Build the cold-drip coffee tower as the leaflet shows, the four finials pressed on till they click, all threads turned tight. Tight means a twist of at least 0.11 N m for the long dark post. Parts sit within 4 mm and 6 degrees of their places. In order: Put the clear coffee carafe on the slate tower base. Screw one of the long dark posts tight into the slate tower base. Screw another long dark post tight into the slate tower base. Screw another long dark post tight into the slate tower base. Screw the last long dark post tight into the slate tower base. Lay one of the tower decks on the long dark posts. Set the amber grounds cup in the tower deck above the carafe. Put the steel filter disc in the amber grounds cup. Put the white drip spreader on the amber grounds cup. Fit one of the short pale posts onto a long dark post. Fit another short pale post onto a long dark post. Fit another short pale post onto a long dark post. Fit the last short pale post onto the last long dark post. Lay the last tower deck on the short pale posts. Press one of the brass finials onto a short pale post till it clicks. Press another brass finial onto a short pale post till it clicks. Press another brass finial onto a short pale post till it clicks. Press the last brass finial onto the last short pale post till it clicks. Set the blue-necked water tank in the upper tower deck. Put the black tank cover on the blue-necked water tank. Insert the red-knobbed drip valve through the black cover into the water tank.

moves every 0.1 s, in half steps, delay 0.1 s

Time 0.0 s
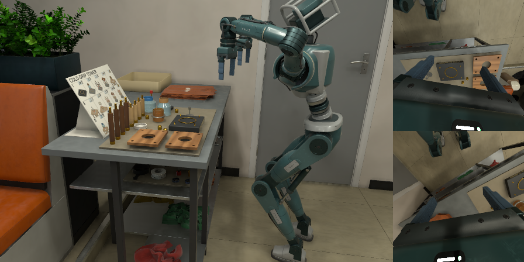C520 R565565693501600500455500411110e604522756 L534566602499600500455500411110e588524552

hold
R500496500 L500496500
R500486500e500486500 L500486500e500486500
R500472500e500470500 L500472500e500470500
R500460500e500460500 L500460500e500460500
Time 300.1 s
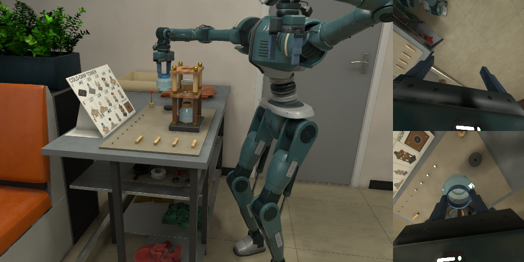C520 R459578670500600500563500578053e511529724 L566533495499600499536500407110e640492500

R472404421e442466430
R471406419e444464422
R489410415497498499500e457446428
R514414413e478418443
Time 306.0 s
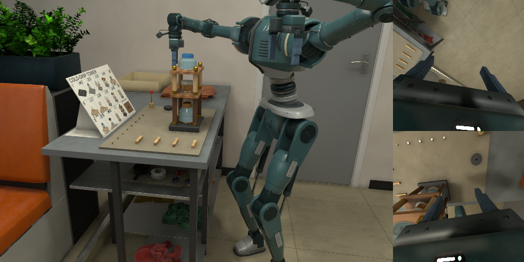C520 R472566673500600500499500600075e519523731 L566533495499600499536500407110e640492500

R463576587503462501500
R467580580501466502500
R477582557500476500500
R485582536500484500500
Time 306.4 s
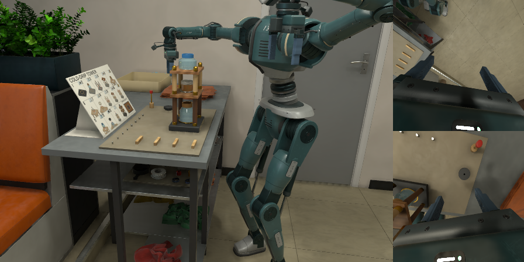C520 R463585694500600500469500595075e527527736 L566533495499600499536500407110e640492500

R492584517501492502500
R497586507501496502500
R498586501e483506492
R500584500e481508488
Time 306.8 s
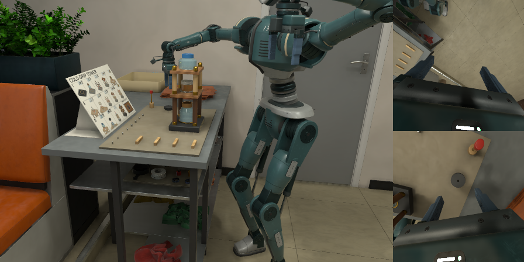C520 R462602697500600501464499593075e525528735 L566533495499600499536500407110e640492500

R500570500e481508488
R500554500
R499528498
R500510500
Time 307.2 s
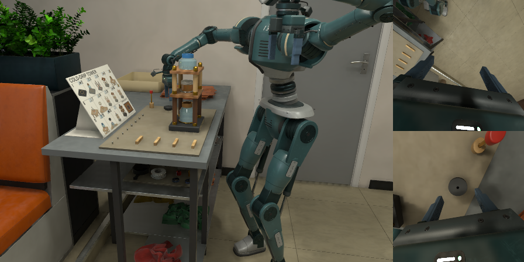C520 R462618697500600501463499593075e521530732 L566533495499600499536500407110e640492500

hold
hold
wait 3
R499528498
R498556497499500498500
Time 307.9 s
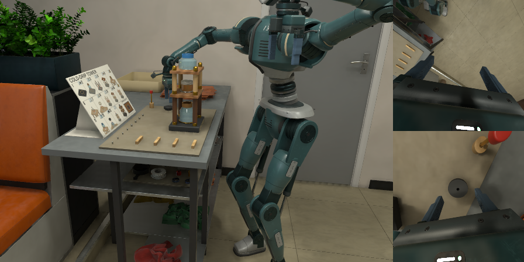C520 R462619697500600501464499593075e521530732 L566533495499600499536500407110e640492500

R499554498
R500538500
R500518500
hold
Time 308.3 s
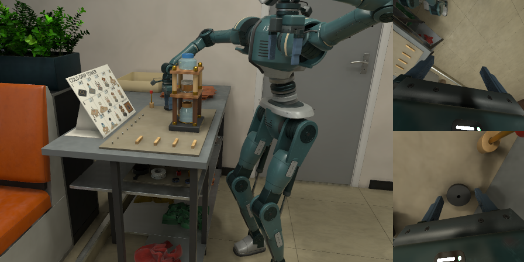C520 R462629697501600500464500593075e517534729 L566533495499600499536500407110e640492500

R500500500
R500500500500500500460
R500500500500500500460
R500500500500500500460
R500500500500500500460
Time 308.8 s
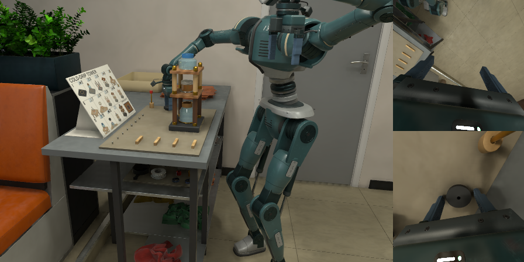C520 R461630697500600500464500593065e517534728 L566533495499600499536500407110e640492500

R500500500500500500460
R500500500500500500490
R500500500500500500490
R500500500500500500490
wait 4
R500472500
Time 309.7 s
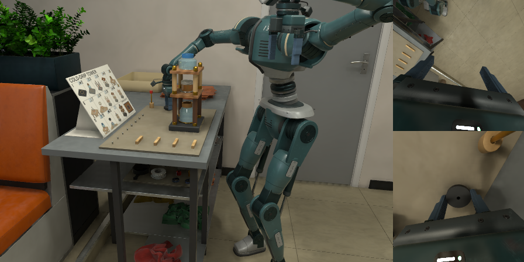C520 R461630697500600500464500593054e517534728 L566533495499600499536500407110e640492500

R500442500
R500412500
R500392500
R502382499
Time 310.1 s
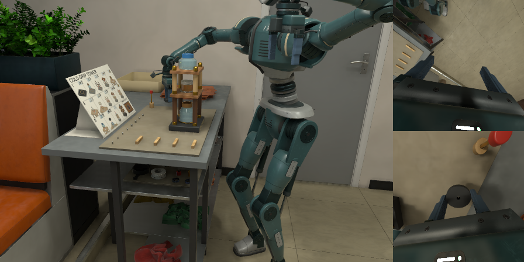C520 R461615697500600500464500593054e521531732 L566533495499600499536500407110e640492500

R502380496499500498500
R504380491
R508384479
R516392454
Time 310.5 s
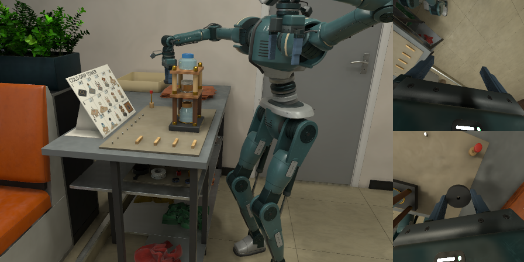C520 R462585695500600500464500593054e526526735 L566533495499600499536500407110e640492500

R527406434
R532420416
R537432408e465480475
R538434403e461472472
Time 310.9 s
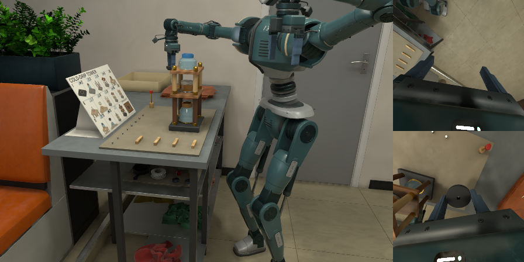C520 R468568680500600500463500593054e523524733 L566533495499600499536500407110e640492500

R538436403
R539436404
R539434404
R537434406
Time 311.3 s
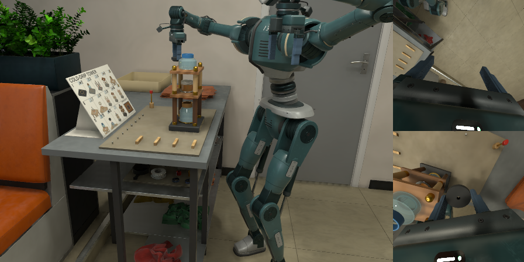C520 R477554659500600500464500593054e513518725 L566533495499600499536500407110e640492500

R538436403
R538436403
R537440408e463452426
R532462419e474458436
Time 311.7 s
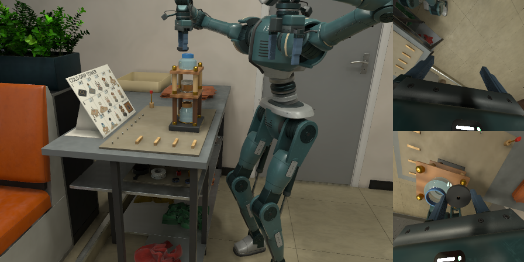C520 R486539638500600501463500593054e502509710 L566533494499600499536500407110e640492500

R527488434
R517516459
R507536484
R501528497
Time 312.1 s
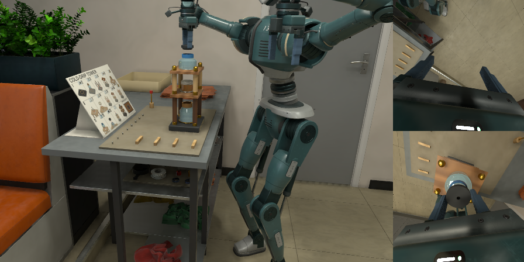C520 R491539625500600501463500593054e497503698 L566533494499600499536500407110e640492500

R500510500
hold
hold
hold
hold
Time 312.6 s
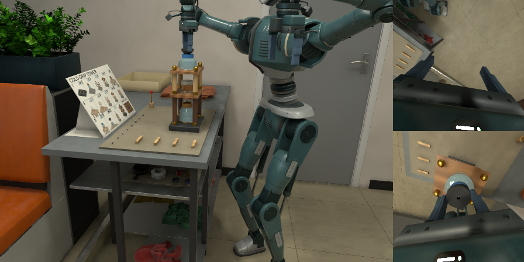C520 R491541625500600500463500593054e496505699 L566533495499600499536500407110e640492500

hold
R501500502
R502504503
R502506503
R501510502
R500510500
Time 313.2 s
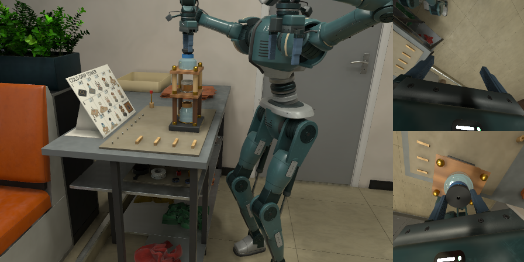C520 R491542626500600500463500593054e497505699 L566533495499600499536500407110e640492500

R498510501
R498512501
R500512500
R500508500
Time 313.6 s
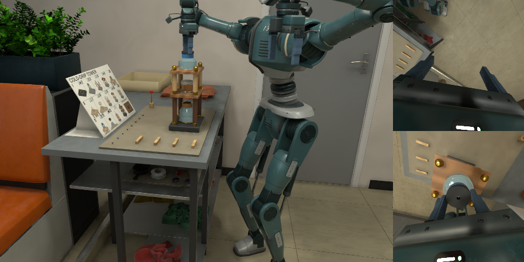C520 R491544626500600500463500593054e496507700 L566533495499600499536500407110e640492500

R500500500
hold
hold
hold
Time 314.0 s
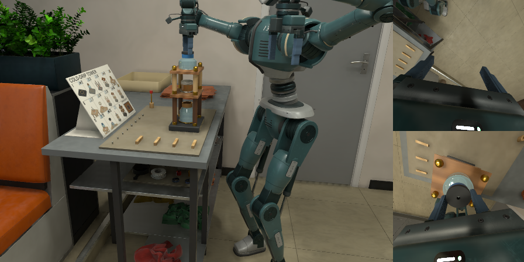C520 R491545626500600500463500593054e496507700 L566533494499600499536500407110e640492500

hold
hold
R500500500500500500514
hold
hold
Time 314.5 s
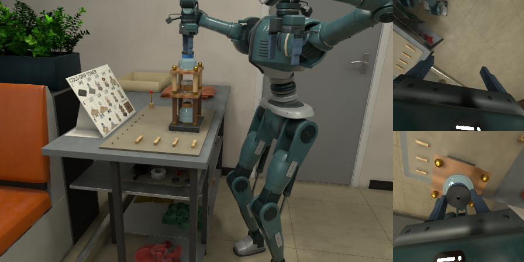C520 R491545626500600500463500593059e496507700 L566533495499600499536500407110e640492500

hold
hold
hold
R500470500
R496442505
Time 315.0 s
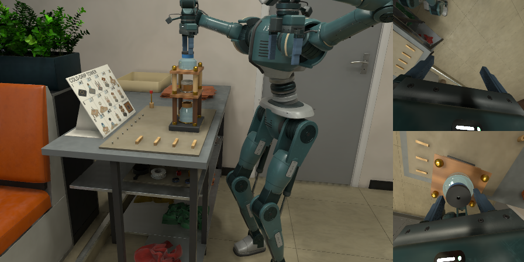C520 R491544626501600500463500593068e496507700 L566533495499600499536500407110e640492500

R487444520500502500500e516468511
R474464538500504500464e523476528
R459502559500506500500e522508546
R450542574500506500500e522534557
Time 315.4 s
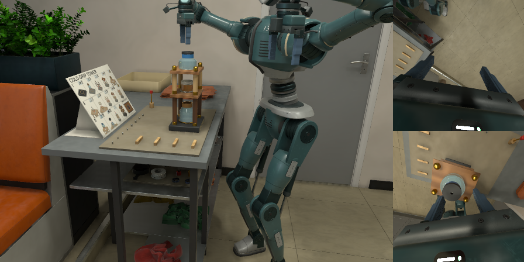C520 R487534632500600500465500594062e499501702 L566533494499600499536500407110e640493500

R444564580500508500500
R444568580500508500500
R446568579501506502500
R447570581501508502500
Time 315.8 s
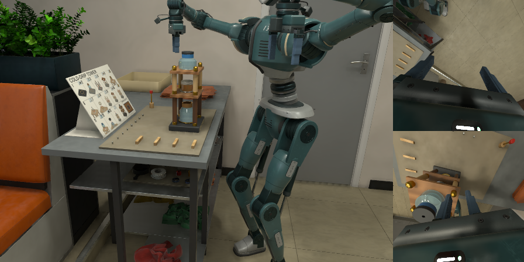C520 R475547650501600500471501596032e505510715 L566533495499600499536500407110e640492500

R446568579500508500500
R444568580500508500500
R444568580501508502500
R445568582501508502500
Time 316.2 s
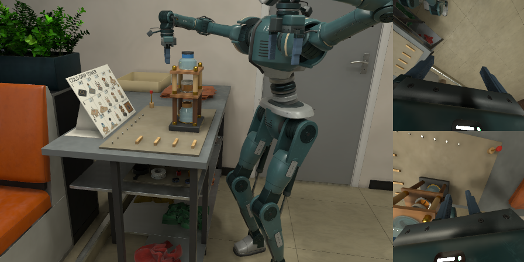C520 R462563667501600500477501597032e511518723 L566533495499600499536500407110e640492500

R445570582501508502500
R442568581501508502500
R443568578501508502500e499508498
R443568578501508502500
